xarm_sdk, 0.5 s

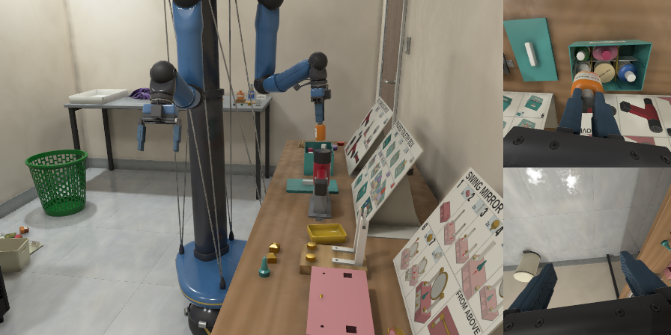R 325 -528 1011, 27 -34 -90, 76 65 -2, 94. L 363 204 988, 9 0 -100, -43 90 -4, 19. Base. Camera 1363 -1163 1336, -68 66 -31, 70 71 -1
right.set_servo_cartesian([325.4, -527.5, 1011.3, -178.8, 25.6, 131.4])
right.set_gripper_position(850)
left.set_servo_cartesian([362.8, 204.0, 988.4, -177.8, 4.7, -154.4])
left.set_gripper_position(169)
base.move(0.0, 0.0, 0.0)

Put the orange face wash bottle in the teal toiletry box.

right.set_servo_cartesian([325.4, -527.0, 1011.5, -178.8, 25.7, 131.4])
left.set_servo_cartesian([362.9, 204.4, 988.6, -177.7, 4.7, -154.4])
left.set_gripper_position(6)
base.move(11.9, -51.3, 14.5)
